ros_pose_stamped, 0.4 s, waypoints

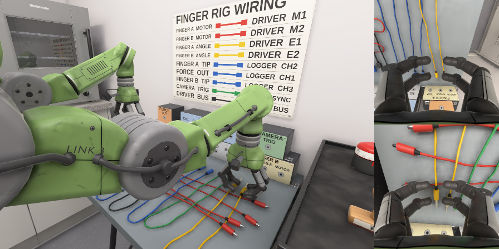R 528 -236 22, 0 0 -100, -13 99 0, 21, tips 18 -18 130, 18 19 131, -18 17 130, -18 -17 130. L 472 216 132, 0 0 -100, 0 100 0, 20, tips 18 18 131, 18 -18 131, -18 -18 131, -18 18 131. Base. Camera 86 -402 370, 73 61 -32, 65 -76 1
right_pose: {position: {x: 0.5276, y: -0.2362, z: 0.0215}, orientation: {x: -0.064, y: 0.998, z: -0.001, w: 0.001}}
right_gripper: {position: 0.0209}
right_thumb: {thumb_x: 0.0185, thumb_y: -0.0179, thumb_z: 0.1303}
right_index: {index_x: 0.0184, index_y: 0.0190, index_z: 0.1315}
right_middle: {middle_x: -0.0184, middle_y: 0.0174, middle_z: 0.1302}
right_ring: {ring_x: -0.0184, ring_y: -0.0174, ring_z: 0.1305}
left_pose: {position: {x: 0.4723, y: 0.2161, z: 0.1320}, orientation: {x: 0.000, y: 1.000, z: -0.002, w: 0.001}}
left_gripper: {position: 0.0204}
left_thumb: {thumb_x: 0.0184, thumb_y: 0.0184, thumb_z: 0.1309}
left_index: {index_x: 0.0184, index_y: -0.0181, index_z: 0.1307}
left_middle: {middle_x: -0.0184, middle_y: -0.0181, middle_z: 0.1307}
left_ring: {ring_x: -0.0184, ring_y: 0.0181, ring_z: 0.1307}
base: {forward: 0.0000, left: 0.0000, turn_left: 0.000}

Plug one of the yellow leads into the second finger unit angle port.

right_pose: {position: {x: 0.5199, y: -0.2373, z: 0.0218}, orientation: {x: -0.069, y: 0.998, z: -0.003, w: -0.002}}
right_gripper: {position: 0.0200}
right_thumb: {thumb_x: 0.0185, thumb_y: -0.0182, thumb_z: 0.1303}
right_index: {index_x: 0.0184, index_y: 0.0184, index_z: 0.1309}
right_middle: {middle_x: -0.0184, middle_y: 0.0172, middle_z: 0.1300}
right_ring: {ring_x: -0.0184, ring_y: -0.0173, ring_z: 0.1302}
left_pose: {position: {x: 0.4726, y: 0.2161, z: 0.1318}, orientation: {x: 0.000, y: 1.000, z: -0.002, w: 0.001}}
left_gripper: {position: 0.0205}
left_thumb: {thumb_x: 0.0184, thumb_y: 0.0183, thumb_z: 0.1310}
left_index: {index_x: 0.0184, index_y: -0.0176, index_z: 0.1306}
left_middle: {middle_x: -0.0184, middle_y: -0.0176, middle_z: 0.1306}
left_ring: {ring_x: -0.0184, ring_y: 0.0176, ring_z: 0.1306}
base: {forward: 0.0001, left: 0.0000, turn_left: 0.000}
